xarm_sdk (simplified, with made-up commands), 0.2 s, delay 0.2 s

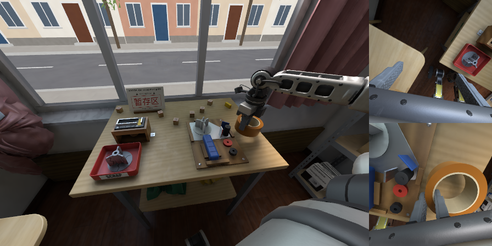R 372 -438 73, 0 0 -100, 21 -98 0, 16. L 480 302 272, 0 0 -100, 0 -100 0, 110. Base. Head -25 40. Camera 117 -36 426, 70 -32 -64, -42 -91 0
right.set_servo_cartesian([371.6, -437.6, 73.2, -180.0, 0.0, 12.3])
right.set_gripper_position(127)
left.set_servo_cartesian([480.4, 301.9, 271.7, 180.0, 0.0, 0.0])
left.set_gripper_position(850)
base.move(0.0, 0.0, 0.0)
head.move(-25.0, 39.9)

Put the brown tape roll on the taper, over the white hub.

right.set_servo_cartesian([390.6, -406.8, 137.7, -180.1, -0.2, 12.3])
right.set_gripper_position(76)
left.set_servo_cartesian([480.3, 302.0, 271.7, 180.0, 0.0, 0.0])
